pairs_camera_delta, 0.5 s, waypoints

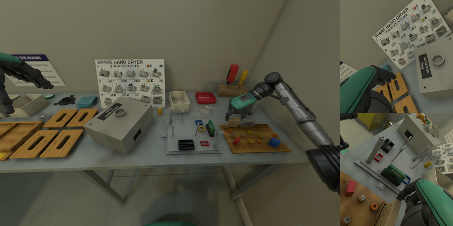R 326 29 579, 0 75 66, -100 3 -3, 38, tips 16 9 124, 14 80 125, 6 44 64, -10 42 57, -22 41 51. L -376 -48 305, 0 75 66, 3 66 -75, 96, tips 15 12 123, 21 -106 124, 4 -106 125, -13 -107 122, -28 -104 102. Base. Camera 479, 0 -75 -66

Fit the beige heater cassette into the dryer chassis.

R: position x=-70 y=-40 z=-75 grip=-15 thumb thumb_x=+1 thumb_y=+21 thumb_z=-2 index index_x=+2 index_y=-21 index_z=-4 middle middle_x=+0 middle_y=+0 middle_z=-1 ring ring_x=+0 ring_y=+0 ring_z=+0 little little_x=+0 little_y=+0 little_z=-1 | L: position x=+0 y=+0 z=+0 | base forward=+0 left=+0 turn_left=+0.0
